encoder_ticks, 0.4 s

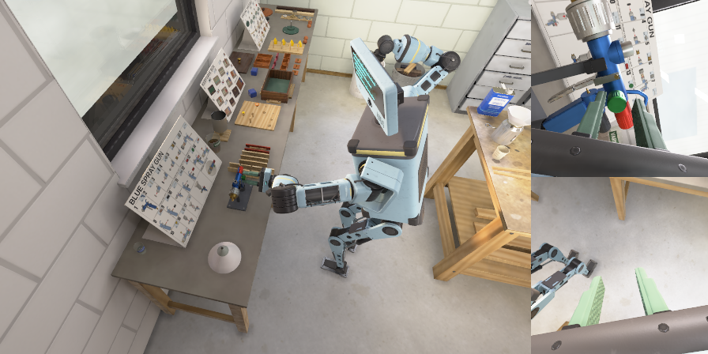R joints 78 125 -30 131 131 -80 158, 268 -416 1162, 26 21 -94, 65 -76 1, 40. L joints 117 41 -138 115 -16 -95 -165, 588 297 961, 96 27 1, 11 -44 89, 34. Torso joints 438. Base. Camera 120 1017 2079, 27 -54 -79, -89 -45 1
2938,3475,1708,3538,3543,1138,3847,40,3381,2513,482,3351,1866,971,168,34,438,0,0,2048

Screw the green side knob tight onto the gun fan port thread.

2938,3475,1707,3538,3543,1138,3847,40,3311,2564,578,3352,1815,1001,452,34,438,0,0,2048
